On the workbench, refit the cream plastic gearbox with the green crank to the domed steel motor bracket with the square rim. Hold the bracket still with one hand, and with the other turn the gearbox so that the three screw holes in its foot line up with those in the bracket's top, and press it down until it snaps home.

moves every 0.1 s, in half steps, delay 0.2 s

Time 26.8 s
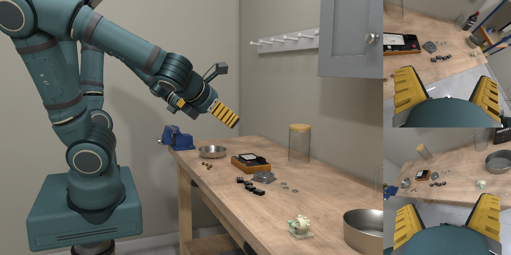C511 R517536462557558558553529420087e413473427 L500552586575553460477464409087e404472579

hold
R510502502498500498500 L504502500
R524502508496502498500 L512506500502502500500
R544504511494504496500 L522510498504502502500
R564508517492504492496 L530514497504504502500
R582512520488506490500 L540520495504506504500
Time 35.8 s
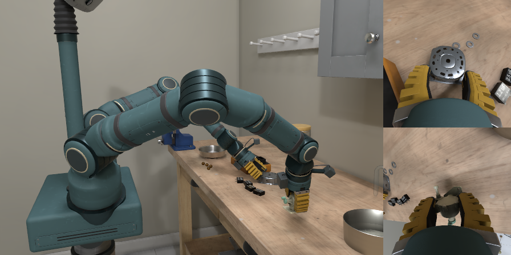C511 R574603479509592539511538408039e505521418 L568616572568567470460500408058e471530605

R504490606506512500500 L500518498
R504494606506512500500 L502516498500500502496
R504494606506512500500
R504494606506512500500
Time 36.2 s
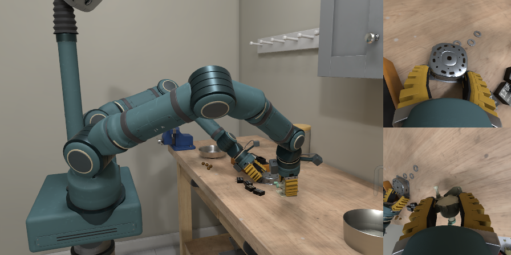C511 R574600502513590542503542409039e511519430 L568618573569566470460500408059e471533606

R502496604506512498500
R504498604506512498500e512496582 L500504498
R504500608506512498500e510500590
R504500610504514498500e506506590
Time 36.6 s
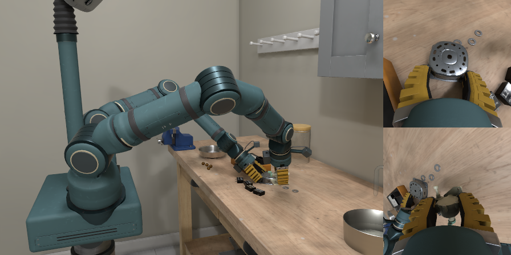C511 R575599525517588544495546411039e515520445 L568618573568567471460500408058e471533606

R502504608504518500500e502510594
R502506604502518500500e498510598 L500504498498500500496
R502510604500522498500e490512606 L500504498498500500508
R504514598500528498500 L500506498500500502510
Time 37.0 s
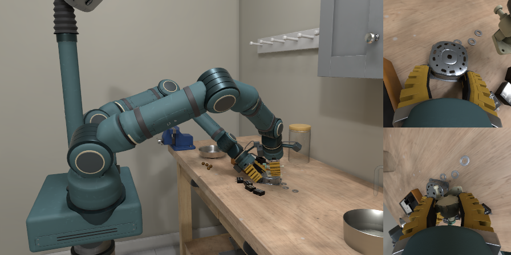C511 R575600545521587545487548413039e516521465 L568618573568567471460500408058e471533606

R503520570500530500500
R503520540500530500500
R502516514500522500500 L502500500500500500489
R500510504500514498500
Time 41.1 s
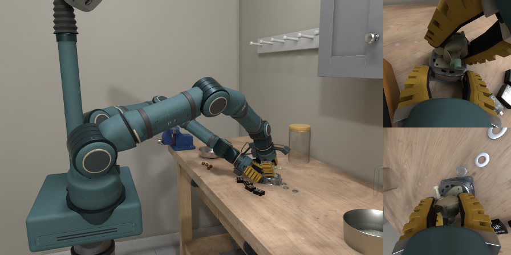C511 R577608567533588535462546420040e512528493 L568618572578553467461500408058e463551618

R504534504 L502508500
R504538504
hold
R504534504
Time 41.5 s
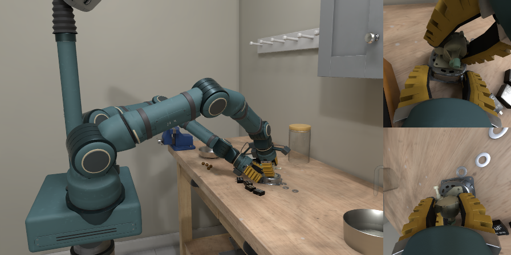C511 R577608567534587535462547420040e513529493 L568618572578553467461501408058e463551618

R502524504
R500514502
R500506500
R500500500
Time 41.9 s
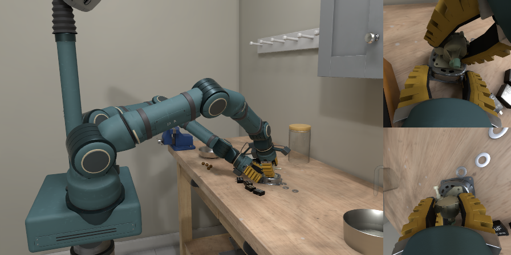C511 R577608567534587535462547420040e512528493 L568618572578553467461501408058e463551618

R500496500
R500494500
hold
hold
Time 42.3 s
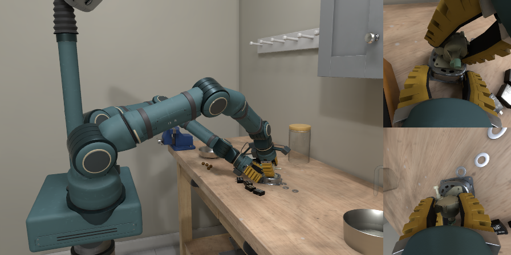C511 R577608567533588534462546420039e512528493 L568618572578553467461500408058e463551618

R500498500
R500500500502500502520 L502508500500500500503
hold
hold
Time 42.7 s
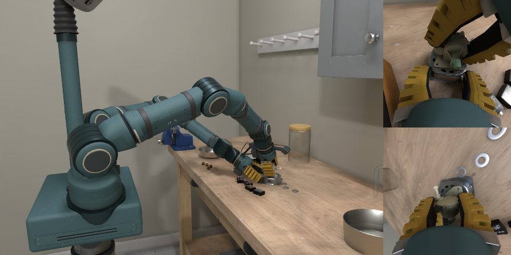C511 R577608567534588534462546420039e512528493 L568618572578553467461500408058e463551618

hold
hold
hold
R500502500 L500506500
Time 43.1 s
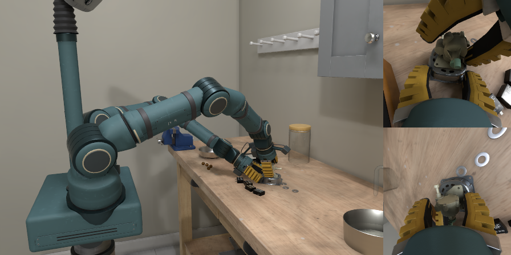C511 R577608567533588535462546420058e512528492 L568618572578553467461500408058e463551618

R496492496 L496492500
R490478490500500500506 L490472500
R480454476 L476446502500500504500
R469436465500500500511 L458434507502500508512
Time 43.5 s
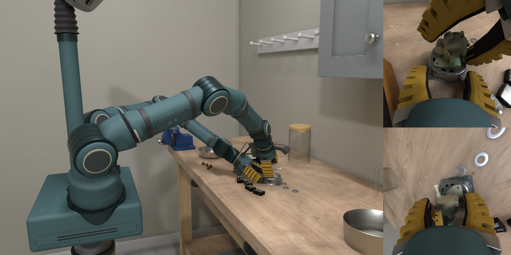C511 R577607567533588535462546420058e512527492 L568617572578553467461500408062e462550618

R461422453 L438430515506500516500
R455422447500500500514 L422438523510500524500
R457428443 L419446530510500524500
R461440447 L423460531508500518500
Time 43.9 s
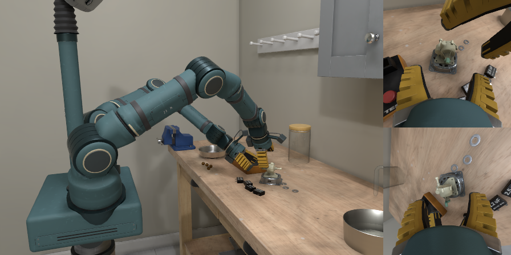C511 R570593559533587535462547420073e508513484 L557604574573560469461500408075e458532617

R471460465 L444478525504500512500
R482476480 L466490519502500508500
R492490490 L484496508
hold
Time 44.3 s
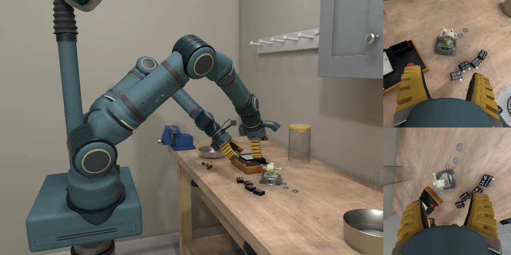C511 R562581549534587535462547420074e501498474 L543596580566570472461500408075e449508610

hold
hold
hold
hold
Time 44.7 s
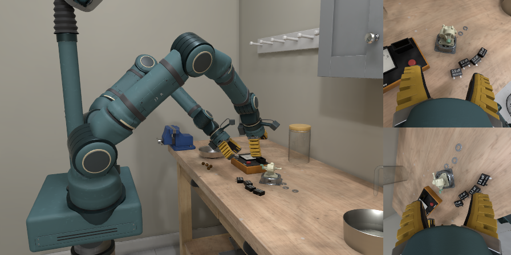C511 R562580548533588535462546420074e500497472 L542596581565570472461500408075e448506609

hold
hold
hold
hold
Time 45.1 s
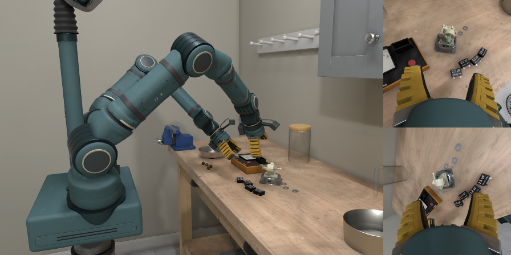C511 R562580548533588535462546420074e500497472 L542596581565570472461500408075e448506609

hold
hold
hold
hold
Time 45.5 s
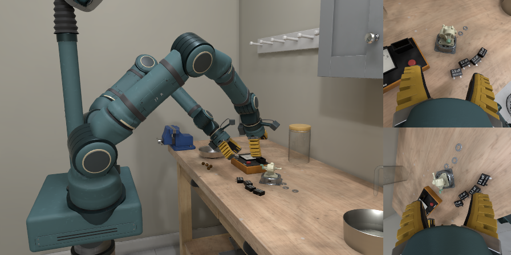C511 R562580548533588535462546420074e500497472 L542596581565570472461500408075e448506609

done
